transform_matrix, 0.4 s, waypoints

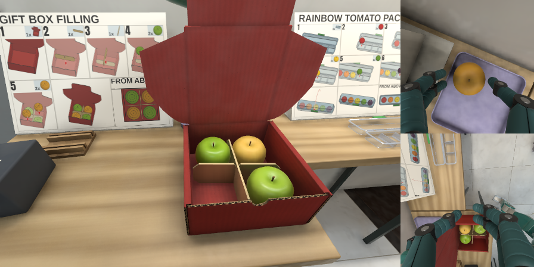R 496 -187 254, 9 5 -99, -90 -42 -10, 20, tips 0 -19 146, 12 18 147, -12 18 147. L 666 223 72, 18 24 -95, 71 -70 -4, 76, tips 0 47 145, 12 -46 146, -12 -46 147. Base. Head 20 37. Camera 189 30 273, 75 27 -61, 34 -94 0
right matrix: 0.419 -0.903 0.090 0.496 -0.908 -0.417 0.048 -0.187 -0.006 -0.102 -0.995 0.254; gripper: 0.020; thumb: 0.000 -0.019 0.146; index: 0.012 0.018 0.147; middle: -0.012 0.018 0.147
left matrix: 0.675 0.714 0.183 0.666 0.674 -0.699 0.239 0.223 0.299 -0.038 -0.954 0.072; gripper: 0.076; thumb: 0.000 0.047 0.145; index: 0.012 -0.046 0.146; middle: -0.012 -0.046 0.147
base: 0.000 0.000 0.000
head: 0.350 0.650

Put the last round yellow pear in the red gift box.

right thumb: 0.000 -0.020 0.145
left matrix: 0.669 0.720 0.183 0.666 0.679 -0.693 0.244 0.223 0.303 -0.039 -0.952 0.048; gripper: 0.077; thumb: 0.000 0.048 0.145; index: 0.012 -0.047 0.146
base: -0.001 0.000 0.000
head: 0.349 0.648
